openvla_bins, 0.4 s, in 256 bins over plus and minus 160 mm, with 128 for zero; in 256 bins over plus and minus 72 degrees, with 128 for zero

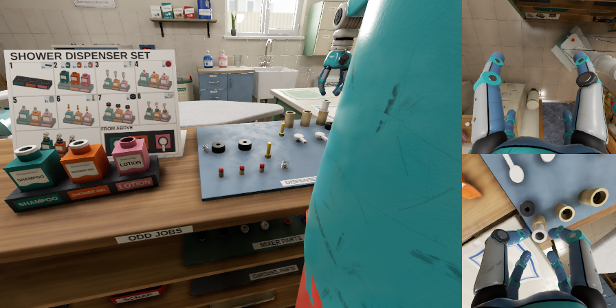R 353 -225 653, 0 86 52, -45 -46 76, 44, tips 0 -29 123, 28 0 123, 0 28 123, -28 0 123. L -456 35 -144, 0 86 51, 53 -44 73, 126, tips 0 73 123, 73 0 123, 0 -73 123, -73 0 123. Base. Head -58 31. Camera 279, 0 -86 -52

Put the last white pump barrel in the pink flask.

128 139 136 128 128 128 87 128 128 128 128 128 128 128 128 128 128 128 128 128 128 128 128 128 128 255 128 128 128 128 128 128 128 128 128 128 128 128 128 128 128 128 128
